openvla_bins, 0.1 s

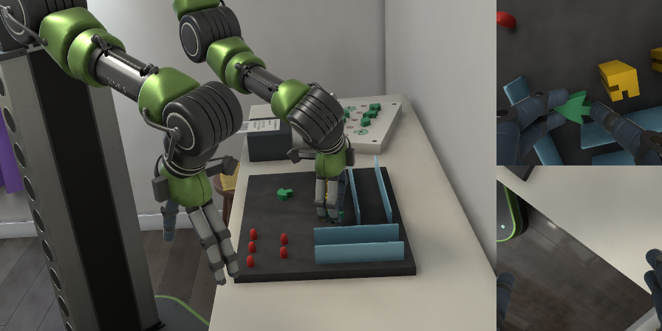R -76 124 893, 10 90 43, 63 28 -73, 126, tips 0 -75 146, 12 74 147, -12 74 147. L 168 87 1186, 11 90 42, 43 -43 80, 20, tips 0 18 145, 12 -18 146, -12 -20 146. Base. Camera 656, -11 -90 -42

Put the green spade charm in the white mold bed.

128 128 128 128 128 128 255 128 128 128 128 128 128 128 128 128 128 120 131 115 121 115 10 128 127 127 128 128 128 128 128 128 128 128 128
